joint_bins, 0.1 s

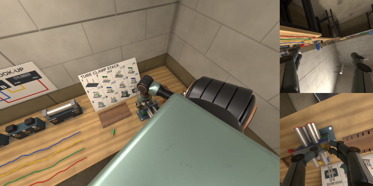R joints -15 34 115 33 -96 -40, 343 -358 131, 0 0 -100, 59 81 0, 17, tips 0 -18 146, 12 16 146, -12 17 147. L joints -42 21 104 -74 -51 5, 302 502 133, 63 72 -29, -65 69 30, 126, tips 0 75 145, 12 -74 147, -12 -74 147. Torso joints 932. Base. Head -47 54. Camera 100 -54 824, 40 -43 -81, -73 -68 0

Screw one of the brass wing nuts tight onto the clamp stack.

128 127 127 127 128 165 33 128 128 128 128 128 128 128 128 128 128 128 128 128 128 128 255 128 128 128 128 128 128 128 128 128 128 128 128 128 128 128
